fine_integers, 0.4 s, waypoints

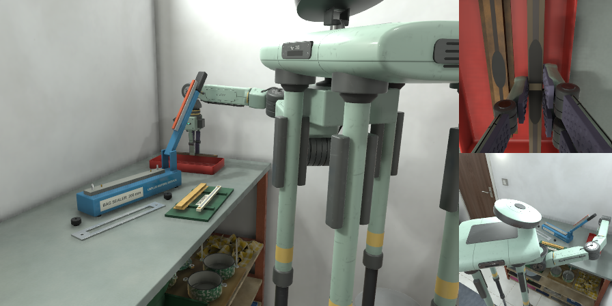R 812 216 65, 0 0 -100, 81 -58 0, 13. Base. Camera -693 552 436, 92 -30 -24, -31 -95 1
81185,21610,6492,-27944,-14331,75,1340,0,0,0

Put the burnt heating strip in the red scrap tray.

81393,21872,3464,-27984,-14352,-42,969,-10,-1,0
